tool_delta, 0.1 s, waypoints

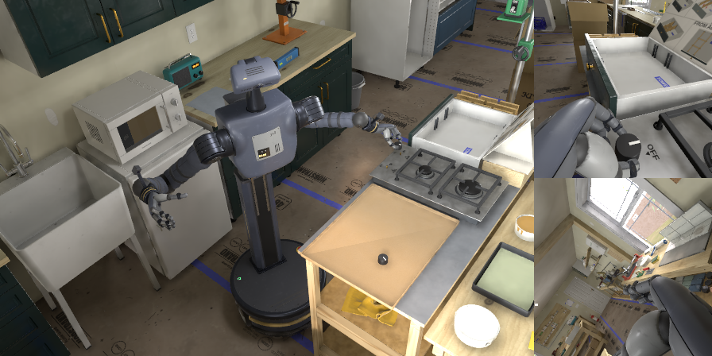R -413 1010 1113, 96 -7 -26, -26 1 -97, 96, tips 15 -12 123, 21 106 124, 4 106 125, -13 107 122, -28 104 102. L 469 1311 1758, 46 76 -45, -70 1 -71, 20, tips 15 -22 124, 15 -68 125, 6 -45 63, -10 -43 56, -22 -42 51. Base. Camera 2269, -7 63 77, 99 11 0

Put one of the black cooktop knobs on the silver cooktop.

R500500500 L503501519500499499485t501485497i502515496m500501501r500501500l501500500 B500500500
